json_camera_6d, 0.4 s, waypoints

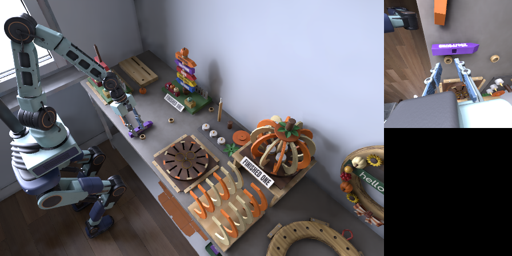R -272 3 1268, 29 73 62, 58 -65 49, 41. Base. Camera 1053, -1 -62 -78
{"arm": {"position": [-0.272, 0.003, 1.268], "rotation": [-0.761, -0.215, 0.612, 0.581, -0.646, 0.495], "gripper": 0.041}, "base": [0.000, 0.000, 0.000]}

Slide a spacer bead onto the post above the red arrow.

{"arm": {"position": [-0.255, 0.028, 1.285], "rotation": [-0.761, -0.214, 0.613, 0.580, -0.647, 0.495], "gripper": 0.041}, "base": [0.000, 0.000, 0.000]}
